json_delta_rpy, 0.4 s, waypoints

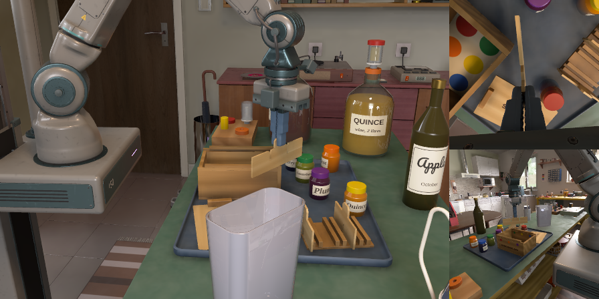R 539 -56 172, 0 1 -100, 75 -66 -1, 2. Camera 478 -916 466, -6 94 -35, 100 6 -1

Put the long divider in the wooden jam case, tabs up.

{"arm": {"position": {"x": -45.9, "y": 53.5, "z": 0.6}, "rotation": {"roll": -0.4, "pitch": 0.3, "yaw": -25.3}, "grip": 0.00}}
